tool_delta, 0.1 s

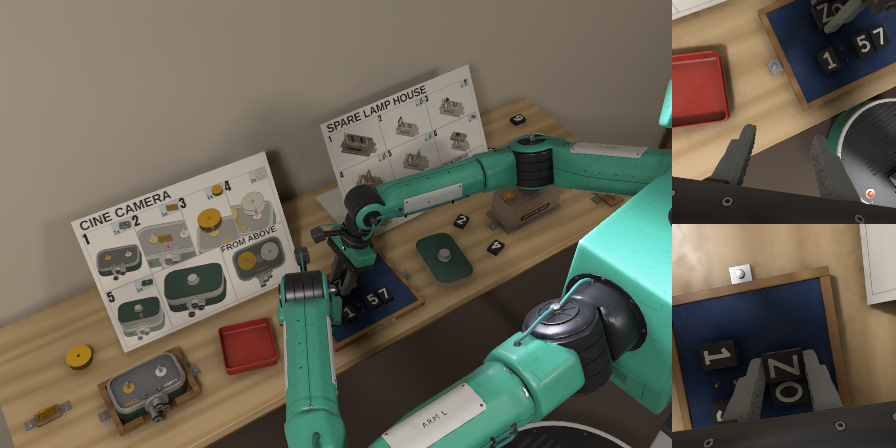R -14 1253 1008, -25 95 -17, -53 1 85, 36. L -64 1149 822, 2 93 36, 100 -1 -5, 52. Base. Camera 1298, -1 73 69, 100 2 0

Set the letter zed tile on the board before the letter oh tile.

R500500506500500500494 L500500500500500500500 B500500500
